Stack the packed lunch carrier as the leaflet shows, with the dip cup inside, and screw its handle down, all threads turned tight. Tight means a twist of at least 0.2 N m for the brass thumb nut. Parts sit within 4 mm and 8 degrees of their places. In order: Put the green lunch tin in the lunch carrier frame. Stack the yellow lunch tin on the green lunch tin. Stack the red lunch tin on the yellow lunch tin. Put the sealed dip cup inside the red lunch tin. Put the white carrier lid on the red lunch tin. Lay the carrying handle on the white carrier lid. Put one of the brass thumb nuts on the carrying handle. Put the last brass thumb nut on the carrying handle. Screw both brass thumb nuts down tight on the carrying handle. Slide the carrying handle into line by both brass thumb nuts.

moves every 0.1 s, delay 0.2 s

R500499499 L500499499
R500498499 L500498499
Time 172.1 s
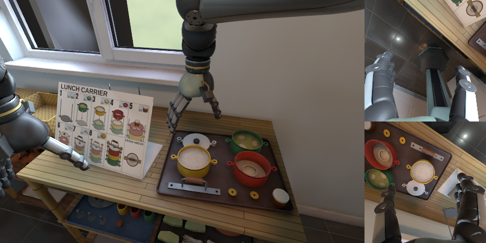C537 R508576358500600500405500469126t500425645i523574647m500574647r477574647e568497312 L426580311500600499595500531126t500576645i523426647m500426647r477426647e390496246 E482536

R501495499e498497501 L501495499e501496502
R501491499e499492501 L501491499e501491502
R501487499e499488502 L501487499e500487502
R500483499e498484502 L500483499e500484502
R500480499e498481501 L500480499e500481502
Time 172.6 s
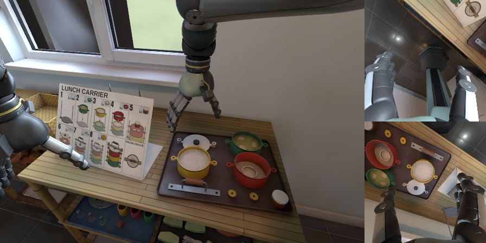C537 R508576358500600500405500469126t500425645i523574647m500574647r477574647e568497312 L426580311500600499595500531126t500576645i523426647m500426647r477426647e390496245 E482536

R500476498e498479500 L500476499e501479501
R501473498e497478499 L501473499e502478500
R501475499e497479500 L501475499e502479501
R500479499e497481501 L500480498e501480502
R500481499e498481502 L500481499e500481502
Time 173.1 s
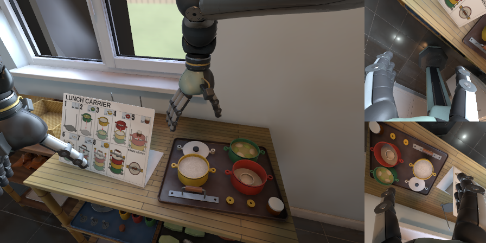C537 R508575357500600500405500469126t500425645i523574647m500574647r477574647e568496311 L426578311500600499595500531126t500576645i523426647m500426647r477426647e390496245 E482536

R500480499e498480501 L500479499e500480502
R500479499e498480501 L501478499e501480502
R500479499e498480501 L501479499e501480502
R501479498e498481501 L501480498e501480502
R501479499e498481501 L500480498e500481502
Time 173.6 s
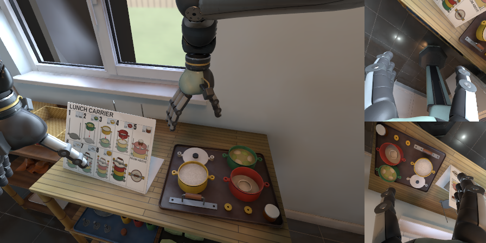C537 R508575357500600500405500469126t500425645i523574647m500574647r477574647e568497311 L426578311500600499595500531126t500576645i523426647m500426647r477426647e390497245 E482536

R500480499e498481502 L500480499e500481502
R500479499e498480501 L500479499e501480502
R500479499e498480501 L501479499e501479502
R501478498e498480501 L501479499e501480502
R501479498e498481501 L500479499e501480502
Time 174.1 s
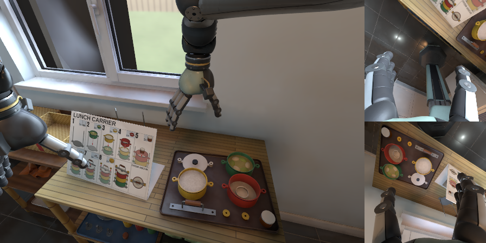C537 R508574358500600500405500469126t500425645i523574647m500574647r477574647e568497311 L426578311500600499595500531126t500576645i523426647m500426647r477426647e390497245 E482536

R501480499e498481502 L500480499e500481502
R500480499e498480502 L501479499e500480502
R500478499e498480501 L501478499e501479502
R501480499e498481501 L500480498e501480502
R501480499e498481501 L500480498e500481502
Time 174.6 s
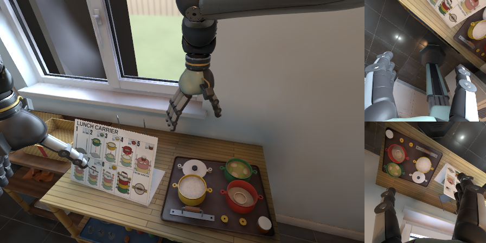C537 R508575357500600500405500469126t500425645i523574647m500574647r477574647e568497311 L426578311500600499595500531126t500576645i523426647m500426647r477426647e390497245 E482536

R500479498e498481501 L501480499e500481503
R500478498e498480501 L501478499e501480502
R501479499e498480501 L500478499e501480502
R501479499e498480501 L500479499e501480502
R500479499e498481502 L501480499e501480502
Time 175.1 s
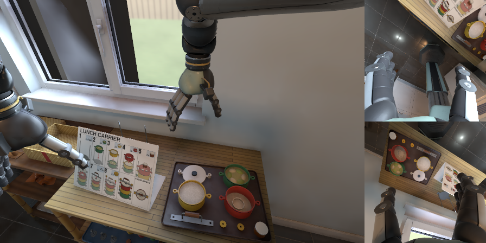C537 R508574357500600500405500469126t500425645i523574647m500574647r477574647e568497311 L426578311500600499595500531126t500576645i523426647m500426647r477426647e390497245 E482536

R500480499e498481502 L501480498e501480502
R501481498e498481502 L501480498e500481502
R501482498e499481502 L500482499e499482503
R500485499e499483503 L500486499e499483504
R500490499e498489503 L500490499e500488503
